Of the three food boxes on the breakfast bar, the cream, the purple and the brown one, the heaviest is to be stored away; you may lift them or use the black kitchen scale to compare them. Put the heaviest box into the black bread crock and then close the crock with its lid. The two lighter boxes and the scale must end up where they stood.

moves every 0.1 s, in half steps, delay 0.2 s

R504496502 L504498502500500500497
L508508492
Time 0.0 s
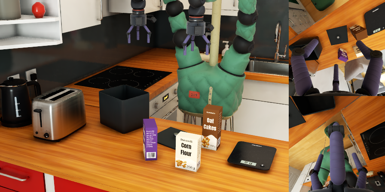C519 R497594753500600500410500543102e531514832 L562594680500600500590500456102e630523736

L513524479
R502498501 L521548461
R502498501 L528568444
L534580434
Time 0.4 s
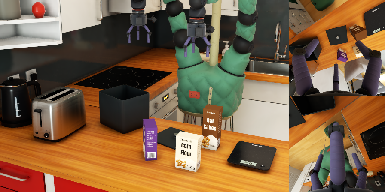C519 R497594753500600500410500543102e531514832 L564598677500600500590500456099e629524734

L536584431
L538586431
L536586431
L536586431
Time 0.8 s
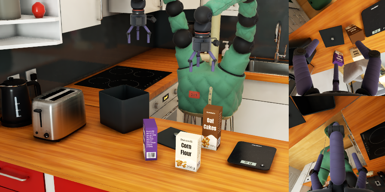C519 R497594753500600500410500543102e531514832 L569613664500600501590500456099e629531725

L536584431
L535584432
L535582432
L531572442
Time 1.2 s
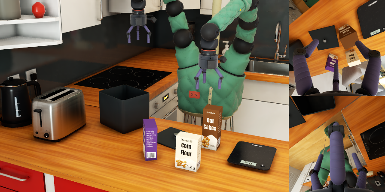C519 R497594753500600500410500543102e531514832 L576629652500600501590500456099e628540716

L524556454
L516534472
L508516486
L503502497
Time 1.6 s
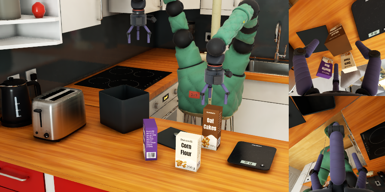C519 R497594753500600500410500543102e531514832 L580641642500600501590500456099e627548709

hold
hold
hold
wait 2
L503494503
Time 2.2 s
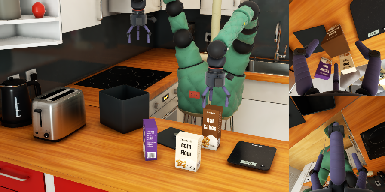C519 R497594753500600500410500543102e531514832 L580642642500600500590500456099e627549709

hold
L503494503
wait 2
L501520503
L500542504
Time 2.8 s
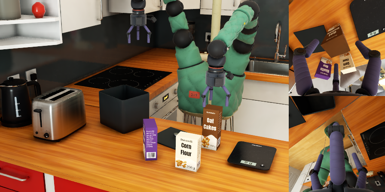C519 R497594753500600500410500543102e531514832 L580641642500600500590500456099e627549709

L500556504
L499550502
L499532502
L501514503
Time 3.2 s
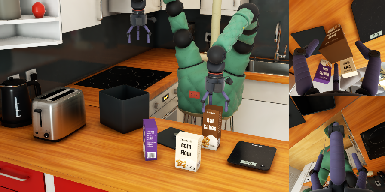C519 R497594753500600500410500543102e531514832 L580650642500600500590500456099e627552707

hold
L503496503500498500465
hold
hold
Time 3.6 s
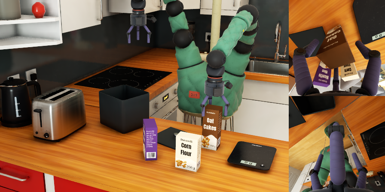C519 R497594753500600500410500543102e531514832 L580652642500600500590500456099e626553707

hold
hold
hold
hold
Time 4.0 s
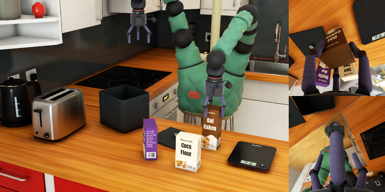C519 R497594753500600500410500543102e531514832 L580652642500600500590500457070e626553707

hold
L502494501500500500492
L502476501
L502456501
L500440500499500502500
L501440503
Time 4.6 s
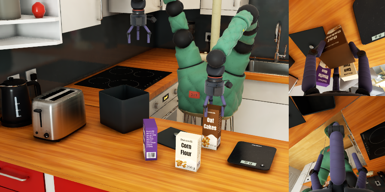C519 R497594753500600500410500543102e531514832 L580649642500600500590500457069e627552707

L501460503
L502478501
hold
hold
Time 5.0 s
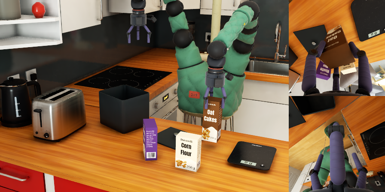C519 R497594753500600500410500543102e531514832 L580642642500600500590500457069e627549709

L525494487500512500500
L548492473500526500500
L573492455500536500500
L584492446500542500500
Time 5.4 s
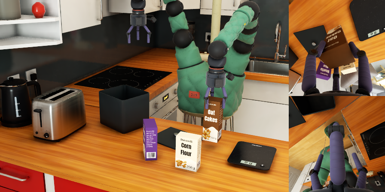C519 R497594753500600500410500543102e531514832 L583642640500600501587500451069e629549708

L590492442500544500500
L589492444498544499500
L589492444498544499500
L589494444498546499500
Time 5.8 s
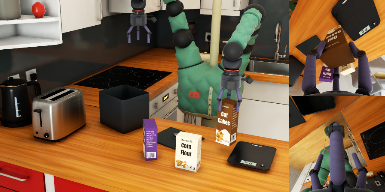C519 R497594753500600500410500543102e531514832 L598641629500600501571501430069e635553705

L586506445500546500500
L579518451500544500500
L557530468500532500500
L531534483498520499520
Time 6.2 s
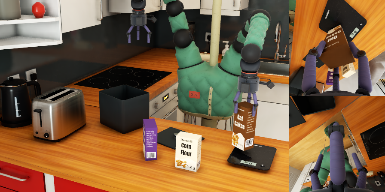C519 R497594753500600500410500543102e531514832 L614643619500600501549501413069e640560700

L510524496498510499500
hold
hold
hold
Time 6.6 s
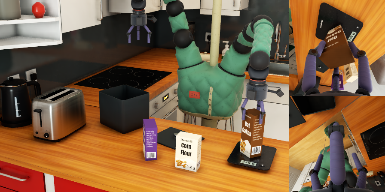C519 R497594753500600500410500543102e531514832 L618647617500600500540500408075e641564698

hold
hold
hold
hold
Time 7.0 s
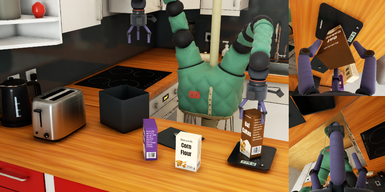C519 R497594753500600500410500543102e531514832 L618648617500600500540500408089e641564698

hold
L498496504
hold
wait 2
L500496504499500502491
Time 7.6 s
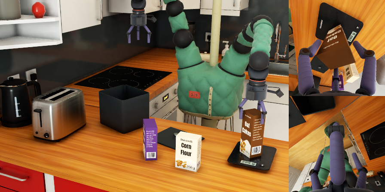C519 R497594753500600500410500543102e531514832 L617648617500600500540500408089e641564698

L499494506499500502475
hold
hold
hold
hold
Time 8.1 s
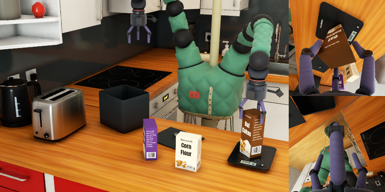C519 R497594753500600500410500543102e531514832 L617647617500600500540500408072e641563699

hold
L499496502
L501482503500500500490
L500466504
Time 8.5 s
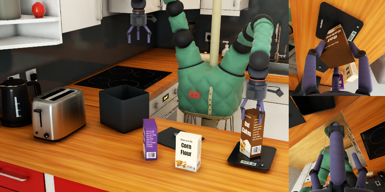C519 R497594753500600500410500543102e531514832 L617647617500600500540500408070e641563699

L501454503
L501454503
L501466503
hold
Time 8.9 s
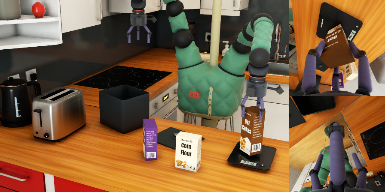C519 R497594753500600500410500543102e531514832 L617642617500600500540500408069e641561700

hold
hold
hold
hold
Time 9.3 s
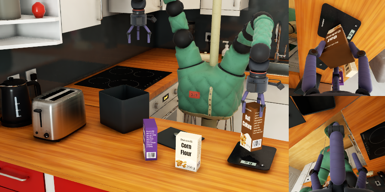C519 R497594753500600500410500543102e531514832 L617640617500600500540500408069e641560700

hold
L477498518498488499500
L453500534498476499500
L428502552500464500500
L417502558500458500500
L411504562500456500500
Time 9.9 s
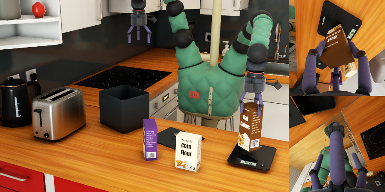C519 R498594753500600500410500543102e531514832 L614640619500600500546500411069e640558701

L411506562500454500500
L412508563502454501500
L413510561500454500500
L417520558500454500500
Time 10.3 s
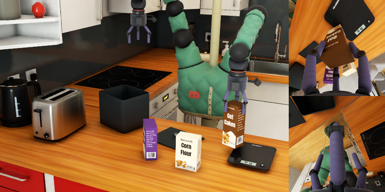C519 R497594753500600500410500543102e531514832 L596642631500600499571499429069e633552706

L425530553500456500500
L449540537502468501500
L474542521502480501526
L492528508
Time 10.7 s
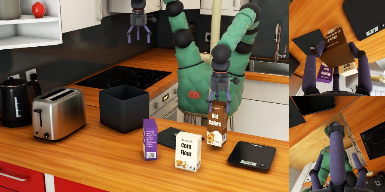C519 R497594753500600500410500543102e531514832 L582647641501600499587499451069e627552708

L501510503
hold
hold
hold
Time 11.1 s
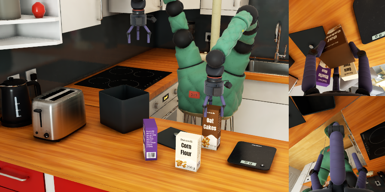C519 R497594753500600500410500543102e531514832 L580652642500600500590500457080e626554707

hold
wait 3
L504496502
hold
hold
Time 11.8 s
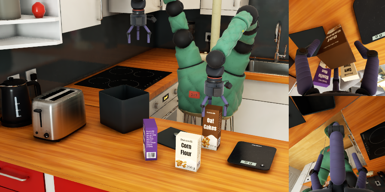C519 R497594753500600500410500543102e531514832 L580652642500600500590500457095e626554707

L502498501
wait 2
L504470502
L501444503
L500430500501492503500
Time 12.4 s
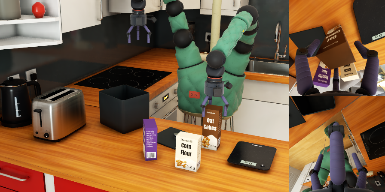C519 R497594753500600500410500543102e531514832 L580652642500600500590500457095e626553707

L499438502505484504507
L495454496508474506500
L491468492512466507500
L487478486516460509500
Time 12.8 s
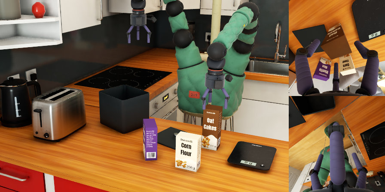C519 R497594753500600500410500543102e531514832 L580642642499600501592501460095e627550709

L484482482515458511500
L482486481515460511500
L482486481513460510500
L482488481513460510500
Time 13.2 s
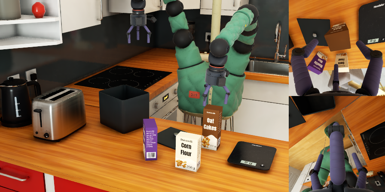C519 R497594753500600500410500543102e531514832 L577638639492599510599509486102e626555705

L481490479513460510500
L481492479515458511500
L481492479515460511500
L480492481514460513500
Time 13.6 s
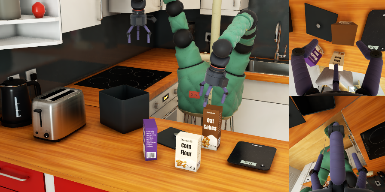C519 R497594753500600500410500543102e531514832 L573636635483597515598515512102e624561702

L480492481512460512500
L482492481513458510500
L483494484513458510500
L483496489515460511500
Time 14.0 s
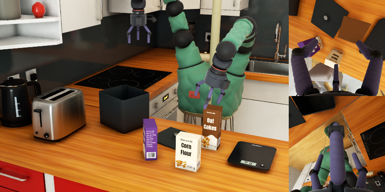C519 R497594753500600500410500543102e531514832 L569635631472594518590519538102e623568699

L483494489513460510500
L482494490513460510500
L483492489513460510500
L484494487515460511500
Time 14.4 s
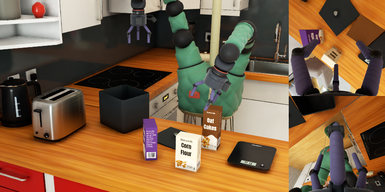C519 R497594753500600500410500543102e531514832 L566635628462591518576520561102e623571698

L483494484515458511500
L482496481512458512500
L479494482512460512500
L482496481513460510500
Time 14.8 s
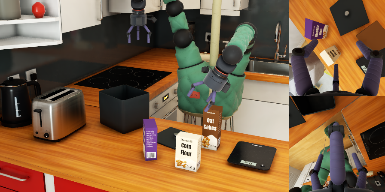C519 R497594753500600500410500543102e531514832 L562634625452587515557517581102e624572697

L481496479513460510500
L482498477515458511500
L480498476515458511500
L480500474513458510500
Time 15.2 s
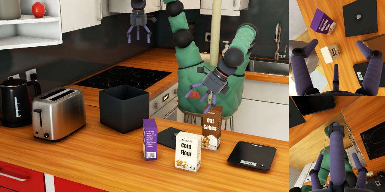C519 R497594753500600500410500543102e531514832 L559634621445583510537513592102e625573697

L480500474513460510500
L481500472513460510500
L479500472513460510500
L480502470512458512500
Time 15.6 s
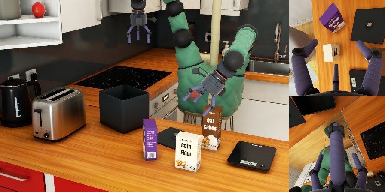C519 R497594753500600500410500543102e531514832 L555634616438578501508505600102e624575696

L479504472512458512500
L481506472513458510500
L481504472513460510500
L481506472513460510500
